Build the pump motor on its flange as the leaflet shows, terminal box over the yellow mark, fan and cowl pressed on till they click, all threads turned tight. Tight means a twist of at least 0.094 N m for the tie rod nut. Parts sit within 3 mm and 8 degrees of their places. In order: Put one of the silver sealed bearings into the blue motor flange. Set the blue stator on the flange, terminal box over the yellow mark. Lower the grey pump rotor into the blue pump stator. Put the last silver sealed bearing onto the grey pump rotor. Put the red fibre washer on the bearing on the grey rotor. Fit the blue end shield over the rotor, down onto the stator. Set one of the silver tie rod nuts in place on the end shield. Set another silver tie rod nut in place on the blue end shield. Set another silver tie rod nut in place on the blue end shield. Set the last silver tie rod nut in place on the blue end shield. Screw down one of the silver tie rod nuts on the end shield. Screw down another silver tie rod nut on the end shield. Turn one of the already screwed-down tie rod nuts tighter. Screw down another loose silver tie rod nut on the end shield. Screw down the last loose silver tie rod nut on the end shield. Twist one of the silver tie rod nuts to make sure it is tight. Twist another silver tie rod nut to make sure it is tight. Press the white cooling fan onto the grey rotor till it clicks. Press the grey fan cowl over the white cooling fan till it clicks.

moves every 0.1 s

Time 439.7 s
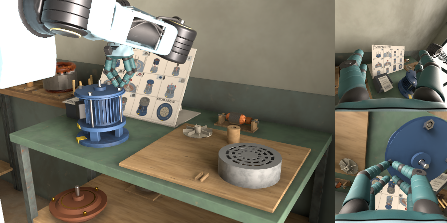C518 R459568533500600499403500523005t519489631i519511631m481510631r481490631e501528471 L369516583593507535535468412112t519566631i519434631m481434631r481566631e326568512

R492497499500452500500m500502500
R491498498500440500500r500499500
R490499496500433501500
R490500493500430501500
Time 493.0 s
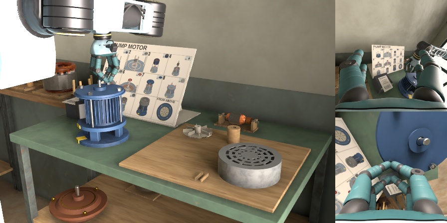C518 R444570554500600499418500442000t519493630i519506630m481506630r481494630e485516489 L369516583593507535535469412112t519566631i519434631m481434631r481566631e326568513

Rt500506498i500491496m500493496r500507496
R501506499501502500500t500507497i500491496m500492496r500508496
R502506499501513500500t500508497i500489495m500490495r500509495
R504506500501523500500t500509497i500488495m500489495r500510495
R504506500500522501500t500510496i500487494m500488494r500512494
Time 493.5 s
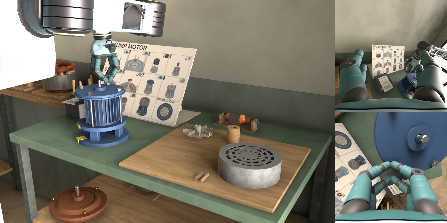C518 R444570554501600500414501448000t518493630i519506630m481505630r481494630e485516489 L369516583593507535535468412112t519566631i519434631m481434631r481566631e326568513

Ri500485493m500487493r500513494
Rt501511495i500484492m500486493r500514493
Rt501512494i500483491m500485492r500515492
R500506499501501500500t501513494i500482490m500484491r500516491
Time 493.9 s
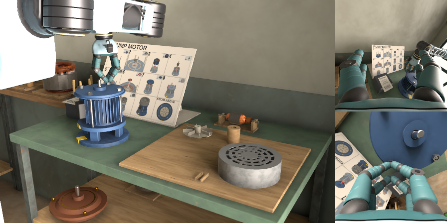C518 R445570554500600499408500462000t517493631i519506630m481505630r481494630e485516489 L369516583593507535535469412112t519566631i519434631m481434631r481566631e326568513

Rt501514493i500480489m500483490r500517490
Rt501515493i500479489m500481490r500518490
Rm500481490
R500505499t501510495i500485492m500487493r500513493
R500503499t501502499i500496498m500498498r500502499
R501501499t501496500i500505500m500506500r500495501
R501497499t501495501i500506501m500507501r500494502
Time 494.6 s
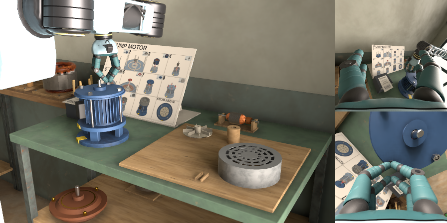C518 R445570554501600499407500462000t518492630i519507630m481507630r481493630e485516489 L369516583593507535535468412112t519566631i519434631m481434631r481566631e326568513

R501494498t501494501i500507501m500505501r500495501
R500492498i500506502
Rt500499500i500502500
Rt500501500
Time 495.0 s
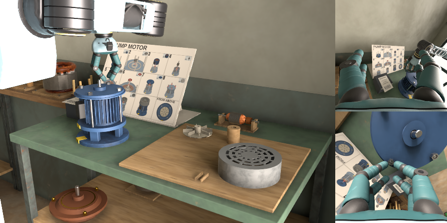C518 R445568554500600500407500462010t519487631i519513631m481512631r481488631e485515489 L369516583593507535535468412112t519566631i519434631m481434631r481566631e326568513

Ri500499500
hold
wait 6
R500487498t500489500i500511500m500511500r500489500
R501476498501499500500t500487500i500513500m500513500r500487500e500494501
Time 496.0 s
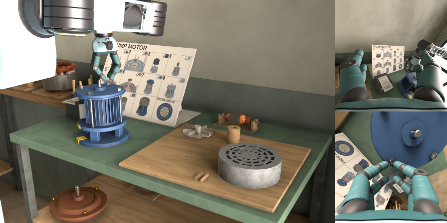C518 R445568554500600500407500462009t518487631i519513631m481512631r481487631e485515489 L369516583593507535535468412112t519566631i519434631m481434631r481566631e326568513

R503473498503495500500m500511500
R506481497505489499500
R512492496508484497500i500502500
R518500494510482495500
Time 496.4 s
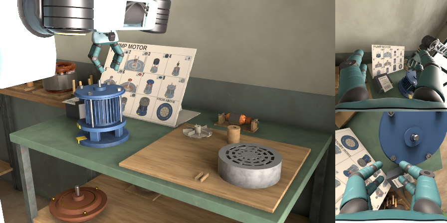C518 R446560554501600505412504453034t518475631i519525631m481524631r481475631e488513487 L369516583593507535535468412112t519566631i519434631m481434631r481566631e327568512

R524505493512481494500
R528508492512481494500
R531509492512481493500
R533511491512482492500
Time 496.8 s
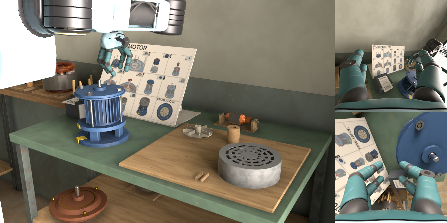C518 R456562552506598521426518436034t518475631i519525631m481525631r481475631e498514479 L369516583593507535535468412112t519566631i519434631m481434631r481566631e327568512

R534512490512482491500
R535512490511482491500
R536513489510482490500
R536513489509481490500
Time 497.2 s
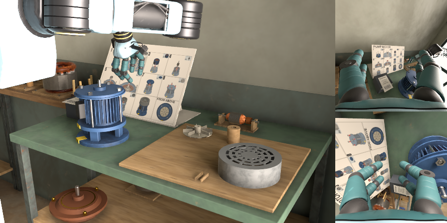C518 R468566550510593536444535425034t518475631i519525631m481525631r481475631e507515468 L369516583593507535535468412112t519566631i519434631m481434631r481566631e326568512

R536515489508481489500
R536515489506481488500
R535516489504481488500
R534515489502480488500
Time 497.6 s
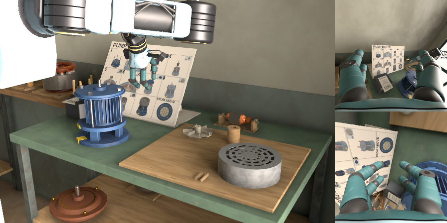C518 R480572547513588546468547418034t518475631i519525631m481525631r481475631e513517456 L369516583593507535535468412112t519566631i519434631m481434631r481566631e327568512

R532516488500480489500
R531516488498480489500
R529516488495480490500
R528515488492480491500
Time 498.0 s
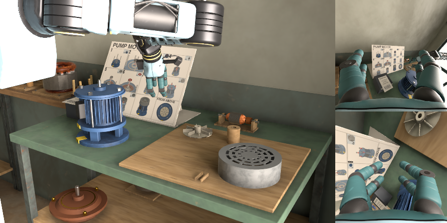C518 R490577544513587548492549413034t518475631i519525631m481525631r481475631e516517448 L369516583593507535535469412112t519566631i519434631m481434631r481566631e327568512

R526514489490480492500e502493496
R524514489489481493500
R523513490488481494500
R522513490486481496500
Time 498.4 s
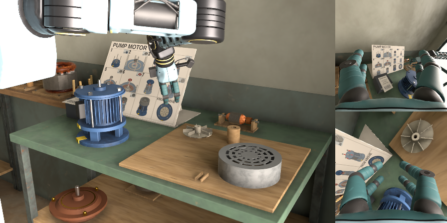C518 R500583539510592539521536409034t518475631i519525631m481525631r481475631e517515447 L369516583593507535535468412112t519566631i519434631m481434631r481566631e327568512

R522512490486482497500
R521511491485482498500
R521511491485482498500
R521510491485481499500
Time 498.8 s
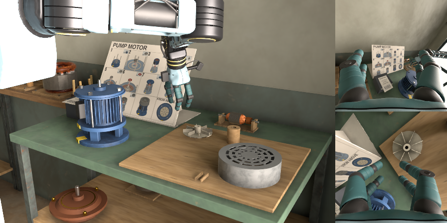C518 R507587537507596526539521411034t518475631i519525631m481525631r481475631e516514450 L369516583593507535535469412112t519566631i519434631m481434631r481566631e326568512

R520510491486481500500
R519510492486481501500
R518509492487481501500
R517509493488481501500
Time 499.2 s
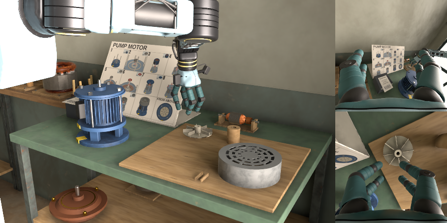C518 R514591533501600508561505421034t518475631i519525631m481525631r481475631e514515455 L369516583593507535535469412112t519566631i519434631m481434631r481566631e326568512

R515511494492485501500
R512514495495490501500
R507511496
hold
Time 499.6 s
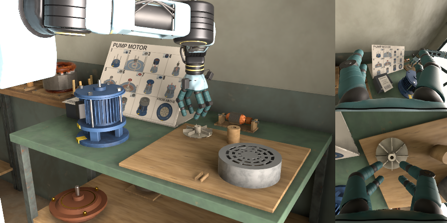C518 R519596532499600500572500431034t518475631i519525631m481525631r481475631e512517459 L369516583593507535535468412112t519566631i519434631m481434631r481566631e326568512

hold
hold
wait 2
R499499500
hold
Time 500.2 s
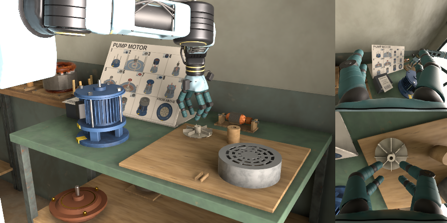C518 R519596531500600500572500431034t518475631i519525631m481525631r481475631e512517459 L369516583593507535535468412112t519566631i519434631m481434631r481566631e326568512

hold
hold
R499507499
R499515499
R499522499
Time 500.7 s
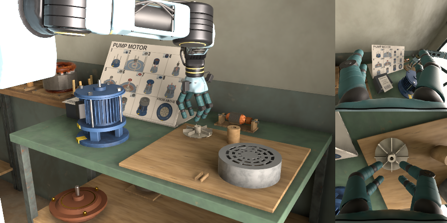C518 R519598532500600500572500431034t518475631i519525631m481525631r481475631e512518459 L369516583593507535535469412112t519566631i519434631m481434631r481566631e326568512

R499525499
R500523499
R499519498
hold
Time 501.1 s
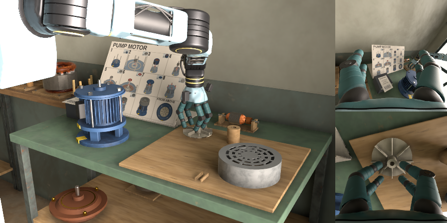C518 R519606532500600500572500431034t518475631i519525631m481525631r481475631e510522461 L369516583593507535535468412112t519566631i519434631m481434631r481566631e326568512

hold
R500501499
hold
hold
Rt500505500i500495500m500495500r500505500
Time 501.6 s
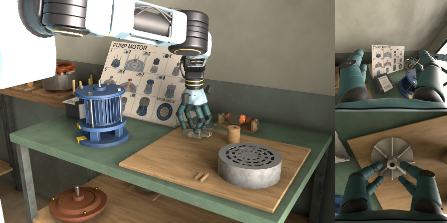C518 R519607532500600500572500431034t518475631i519525631m481525631r481475631e510523461 L369516583593507535535469412112t519566631i519434631m481434631r481566631e326568512

hold
Rt500505500m500495500r500505500
Rt500505500i500494500m500495500r500505500
Rt500505500m500495500r500505500
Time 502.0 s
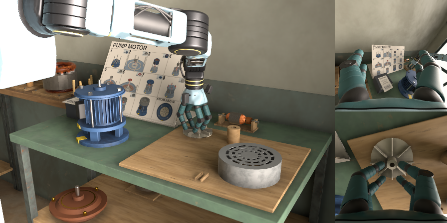C518 R519607532500600500572500431026t518480631i519522631m481519631r481481631e510523461 L369516583593507535535469412112t519566631i519434631m481434631r481566631e327568512

Rt500505500i500494500m500495500r500505500
Rt500505500i500494500m500495500r500505500
Rt500505500i500499500m500495500r500505500
Rt500500499m500495500r500505500
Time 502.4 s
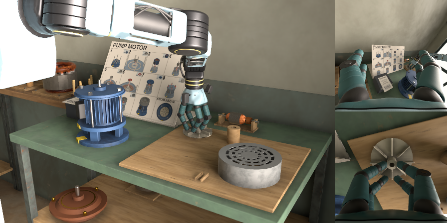C518 R519607532500600500572500431019t518484631i519519632m481514631r481486631e510523461 L369516583593507535535469412112t519566631i519434631m481434631r481566631e327568512

Rt500499499m500495500r500505500
Rm500495500r500505500
Rm500495500r500505500
Rm500495500r500505500
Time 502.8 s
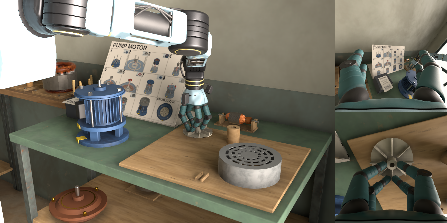C518 R519607532500600500572500431020t518484631i519520631m481508631r481492631e510523461 L369516583593507535535469412112t519566631i519434631m481434631r481566631e326568512

Rt500502500i500495499m500497499r500503499
Rt500506498i500489496m500492495r500508495
Rt500510496i500483494m500486492r500514492
Rt500510496i500483494m500486492r500514492
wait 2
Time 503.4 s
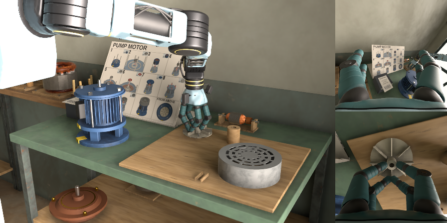C518 R519607532500600500572500431017t518485630i519518631m481505630r481494630e510523461 L369516583593507535535469412112t519566631i519434631m481434631r481566631e326568512

R497492498500497500500
R493483497500493500500
R481472495500487500500
R467464492500484500500
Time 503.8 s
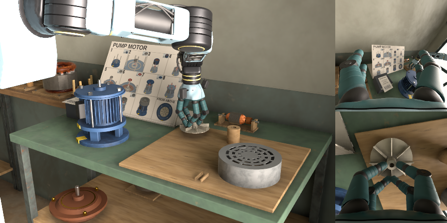C518 R515601531500600500578500438017t518485630i519518631m481505630r481494630e511520459 L370516583593507535535469412112t519566631i519434631m481434631r481566631e326568512

R457457492500482500500
R454452493500483501500
R453450495499484501500
R453449497499485501500e501476503
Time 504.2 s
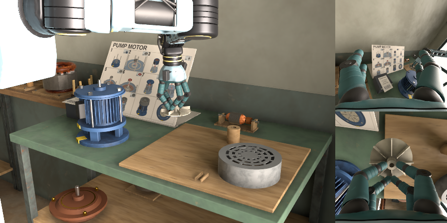C518 R499585529500600501589500455017t518485630i519518631m481505630r481494630e514513455 L369516583593507535535469412112t519566631i519434631m481434631r481566631e326568512

R453449500499486501500
R453450501499486501500
R451452502499486500500
R448454502499485500500
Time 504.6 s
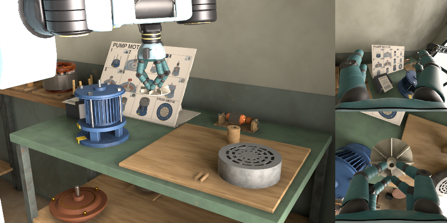C518 R483568529501600500596499471017t518485630i519518631m481505630r481494630e513506458 L369516583593507535535468412112t519566631i519434631m481434631r481566631e326568513

R444459503499485500500
R441464502499484501500
R438472500499484501500
R437479499500483501500
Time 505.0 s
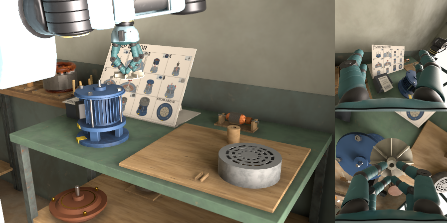C518 R463556530501600500599499489017t518485630i519518631m481505630r481494630e508500467 L369516583593507535535468412112t519566631i519434631m481434631r481566631e326568513

R439489497500483501500
R445496495500484501500
R458504494500488501500
R472509495500492501500
